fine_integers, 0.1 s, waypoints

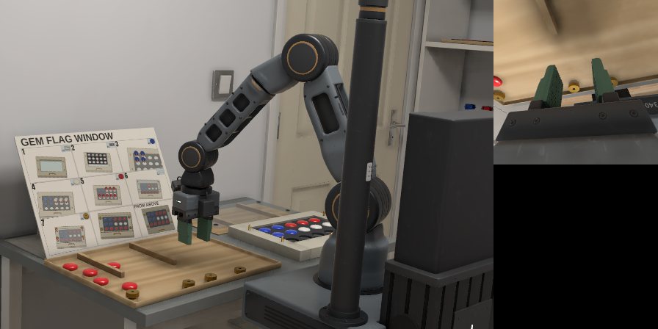R 407 142 79, 0 -1 -100, -2 -100 1, 43. Base. Camera -876 1196 561, 72 -67 -18, -67 -74 7
40693,14227,7948,31336,-255,55,4253,0,0,0

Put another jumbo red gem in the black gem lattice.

39022,23277,7883,31437,-442,-99,4253,6,1,6
